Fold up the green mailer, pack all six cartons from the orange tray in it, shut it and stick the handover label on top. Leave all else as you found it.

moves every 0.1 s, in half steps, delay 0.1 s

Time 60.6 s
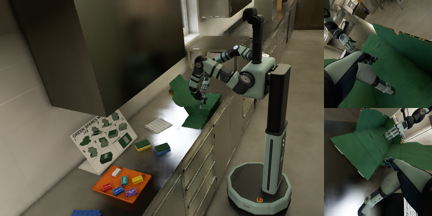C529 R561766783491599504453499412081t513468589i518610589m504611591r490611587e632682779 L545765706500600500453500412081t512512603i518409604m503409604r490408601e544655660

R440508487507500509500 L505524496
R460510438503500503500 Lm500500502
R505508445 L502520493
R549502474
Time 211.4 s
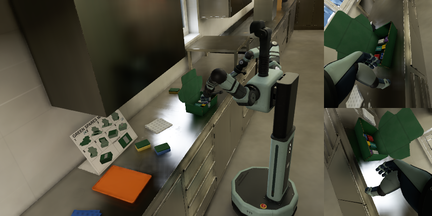C529 R610740741500600500400500509054t513506604i518573605m504573606r490573602e697678760 L550740670500600500526500403055t512494604i518427606m503428605r490427602e561652588

hold
hold
R479492500504486501500t500497500i500503500m500503500r500503500e481496505 L490492515499516504500t500503500i500497500m500496500r500497500
R457484502506470500500t500494500i500506500m500506500r500506500e460488507 L479484531500530508500t500507500i500494500m500493500r500494500
R447482504509466502500t500491500i500509500m500509500r500509500 L472484535500536508500t500510500i500491500m500490500r500491500
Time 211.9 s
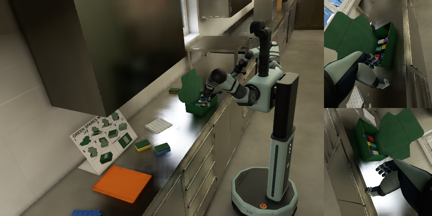C529 R608739741499600501400499505055t513505604i518573605m504573606r490574602e696678761 L549739672498600500521500402056t512495604i518426606m503427605r490426602e560652589

R447482502509466502500t500489500i500511500m500511500r500510500 L472482533500536508500t500511500i500492500m501489500r500490500
R451482501509464502500t500489499i500511499m500511500r500511500 L475482530501536510500t500511498i500489498m501489499r500491500
R454482500509464504500t500489497i500510497m500512498r500511498 L477480529501536510500t500510497i500489497m500489498r500488498
R457482502509466504500t500489495i500510495m500511496r500512496 L477482529498536509500t500511495i500488495m500489496r500488495
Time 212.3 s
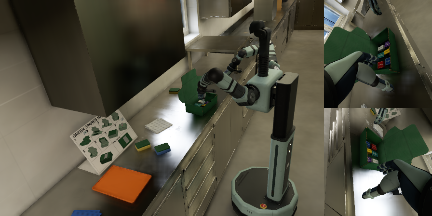C529 R596736742498600507402500478080t513493604i518586605m504585606r490586602e686673761 L543735679491600501494501400080t512508604i518415605m503414605r489415603e557652594

R457486504509466502500t499489494i500512493m500511494r500512494 L475484528498536509500t500511494i500489493m500488494r500490495
R456486506509466502500t499491495i500512493m500508495r500509495 L474484526501536510500m500492495r500492495
R456484506509466502500t500495497i500509494 L472484525501534510500
R460484505507466502500i500506496 L473484522500534508500t500502499
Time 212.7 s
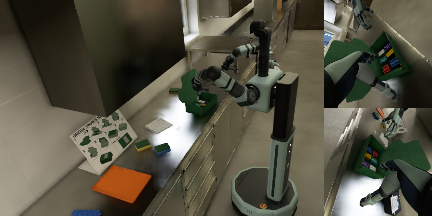C529 R586733744494599513412501453081t512481599i518596601m504598600r490599597e676670761 L536732686485599504466498406081t513520598i518403600m503401600r489402598e555652602

R462484504509466502500i500504497 L473484522500536508500
R462486506509466502500 L473484522501536510500
R461486509509466502500i500503497 L472484520501536510500
R463486510509466504500i500503497 L470484519500534508500
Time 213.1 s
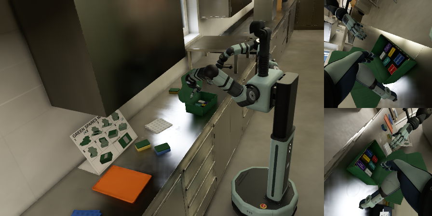C529 R576729746489598517427503432081t513479598i518599600m504600599r490601596e666667758 L530728691479597509443495418081t513521597i518400597m503400599r489399596e553653609

R465486510509466504500i500503497 L468486519500534508500
R465486510509466502500 L469486517501536510500
R466488512509466502500 L469486515499536511500
R466488513509466502500 L467486515498534509500
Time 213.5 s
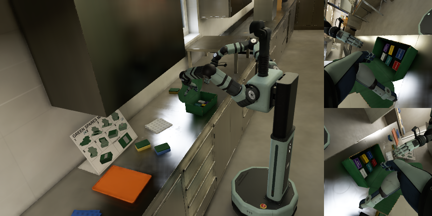C529 R567726748482596519448508415081t513479597i517599600m504600599r490601596e655664754 L522725696475596515423490437081t512522597i518400597m503400599r489399596e551654618

R467488515509466502500 L469488515500532508500
R467488517509466502500 L479492508502520506500
R466490520506470500500t500501501i500500499m500499501r500498501 L491498505501506502500t500501499i500498500m500498499r500498499
R453496532504480501500t500498498i500505496m500502498r500501499 L472502520
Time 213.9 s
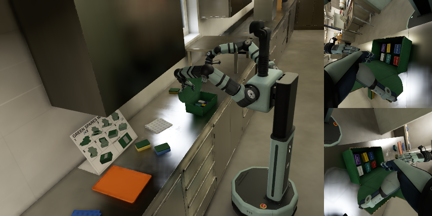C529 R559724752476595520472513405081t513479597i517599600m504600599r490601596e643664748 L515723699474594521412485455081t512522597i518400597m503400599r489399596e550657626

R440506546t500499499i500501498m500499500r500498501 L447508540500500500500i500499500m500501501r500501501
R452516536502496499500t500504502i500496501m500496503r500495503 L455516539498502501500t500495503i500504502m500505503r500505503
R478520512502496499500m500496503 L485520521498506501500i500508504r500506504
R501516496504494501500m500495503 L508516506499508502500m500505503r500505503
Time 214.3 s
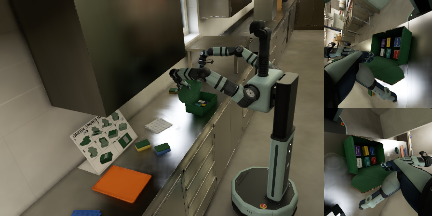C529 R548725760474595519482515403081t513479597i517597601m504600599r490599597e627673742 L506725706474595520411485457081t512522597i518399598m503400599r489400596e546666635

R509512487504494501500t500503502 L516512498499506504500
R506508490502496499500i501503498 L512508499499504502500
R501506498t500501500i501501499 L504504501t500499501
Rt500501500i501503498 Lt500500499i500499500m500501500
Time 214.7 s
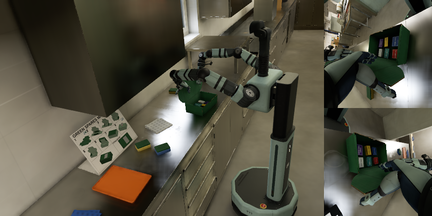C529 R548728758474594520486517402081t512484600i517591603m504595602r490596599e625674741 L508728707474594520409483461081t513517600i518406601m503405602r489404599e546668637

Ri500504498 Lt500494502i499503502m500503501
Ri500504498 Lt500499500i499500500m500500501
Ri500504498 Lm500499500
Ri500504498
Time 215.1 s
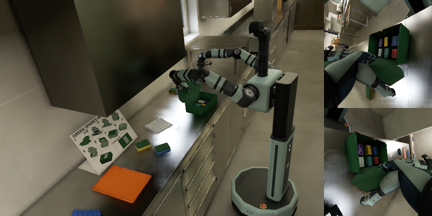C529 R547729759474595520486517402081t512485600i518590604m504595602r490596599e625674741 L507729707474594520409483461081t512514601i517407602m503406603r489405599e546668638

R508498498 L506498498
R508498498
L504498499
R506498498
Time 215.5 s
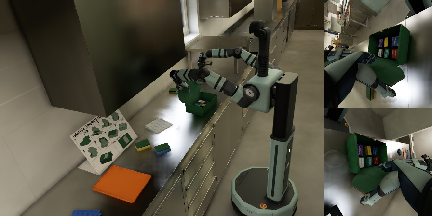C529 R548729759474595520486517402081t512485600i517591603m504595602r490596599e626673741 L508728707474594520409483461081t512516600i517406601m503405602r489405599e546668638

hold
Rt500499500 Li501499500m500501500r500501500
R504500493499506502500t500503502i500496501m500497502r500496502 L510498499502494499500t500497502i501502502m500504502r500504502
R506500484495516504500t500504503m500496503r500495503 L521498502505484496500t500496503i500504503m500505503r500505503
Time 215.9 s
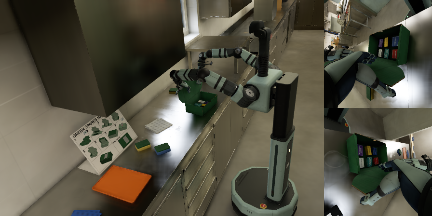C529 R548729759474594520485517402081t512484600i517591603m504595602r490595599e626673741 L508728707474594520410483461081t512516600i518405601m503405602r489405599e546668638

R509496479495520504500t500503502i500496502m500495503r500495503 L525496501507480496500t500499501i500506503
R508496483495518505500t501499499m500495501r500495501 L520496499505480496500t501501499i500508503m500505501r500505501
R507496488495518505500t501500499i500502499m500499500r500494500 L514496498505480496500t501499500i500502501m500501500r499506500
R506494492495518504500t501509503i500499500m500499500r499493500 L510496499505482496500t501489504i500503501m500502500r499506500
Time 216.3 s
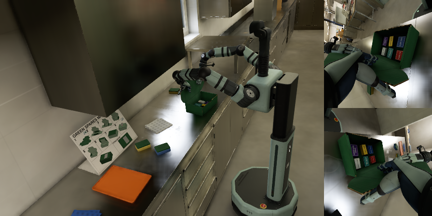C529 R549728755474594520471512405081t512485601i517585605m504589605r490589602e632670745 L512728707474594520416488448081t512517601i518413605m503411605r491410602e547664633

R506494492493520504500t501515505i500495501m500498500 L510494499505480496500t501483505i500504501m500502500
R506494490493522506500t501518505i500493502m500496501 L512492499507476496500t502481506i500507502m500504501
R507492488493524506500t501516504 L514492498507476496500e496498472
R508492485493524506500t501513503i500496501m500497501r499497500 L516492498507476496500t501485503i500507501m500507500r498505501
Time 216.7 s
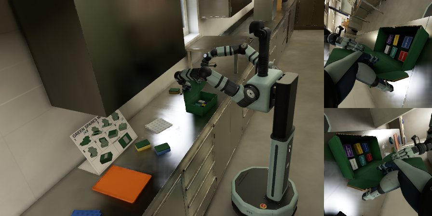C529 R549727754474595520457507410076t512496605i517580607m504587605r490585602e638669749 L514727707474594520425493434076t512504605i518418606m504414605r491414602e547661628

R505494486493524506500t501512502i500495500m500495500r499495500 L514494498507476496500t501488502r499506500
R503494487493524506500 L513494501507476496500m500504500
R503494487493524506500 L513492501507476496500t501493500i500502500m500502500r499505500
R505494486493524506500t501505500i500498500m500498500r499498500 L513492501507474496500
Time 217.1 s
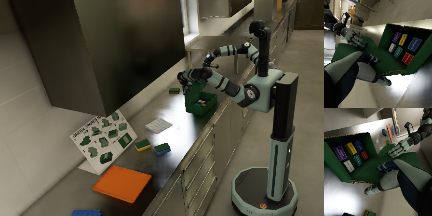C529 R550726751474595519441500419060t512506607i517575607m504582606r490580602e644669753 L516726707474594520437499422059t512493607i518424607m504420605r491419602e547660621

R505494486493526506500t501504500r499498500 L513494501507474496500
R503494487493528506500t502504500m500498500r499498500 L513494503509472495500t501497499i500502499m500501500r498502500
R501494487493530506500i500498500 L513494503509470493500m500502500r498502500
R499494488491530507500e511512511 L511494503509470493500t501497499i500502499r498502500
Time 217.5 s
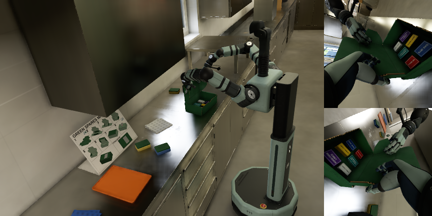C529 R550726749474594520426494433055t511510607i517573607m504580606r490578602e649670755 L519725708474594520454506411054t511490606i518427607m504421605r491422602e548659617

R499494490493520506500t502502499r499499500 L509496504505478496500t502496499i500503500m500504500r499504500
R501496496499506502500i500499499 L507496502502492499500t502494499i500504500m500505500r499505500
R501498498502498499500t502502499i500499499m500498499r500499500 L504496501501504502500t502493499i500505500m500505500r499506500
R501498496502494499500t501504499i500498499m500497499r500498500 L502496499499506502500t502491498i500507498m500507499r499507500
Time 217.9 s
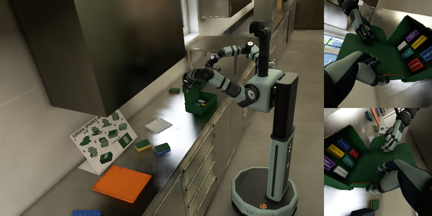C529 R550725748473594520419489442053t512510606i517571607m504579606r490576602e651671757 L520724708474594520465510407048t511488605i518430606m504425605r490426602e548658614

R501496496503490497500t501506499i500496499m500495499r500496500 L504498499497510503500t502490498i500507498m500507499r500507500
R506498498505486496500t501508499i500495499m500495500r500494500 L505498496497514503500t501488497i500508498m500509499r500509500
R508500498505484496500t501510498i500494499m500493500r500493500 L505498495497516503500t501488498i500507500m500508500r500508500
R508500498503482497500t501512498i500492499m500492500r500492500 L505498495495518504500t501489498i500506500m500507500r500507500
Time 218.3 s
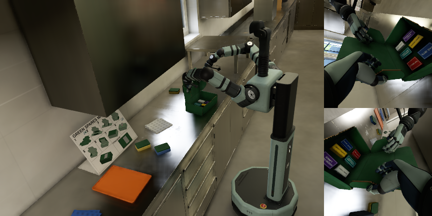C529 R550725747474594520424493435045t512513605i517567605m504574605r490572602e650670756 L520724708473594520457507410032t513481604i517439604m504434604r489435602e548658615

R506498498504488499500t501508499i500494500r500493500 L505498495497512503500t501494499i500503500m500504500r500505500
R507498502502494499500t501508499i500496500m500496500 L503498495t501494499i500502500
Ri500498500m500498500 L503498495500502500500m500501500
Rt501511498i500493499m500493500r500496500 L501498496t501491498i500505499m500505500r500503500
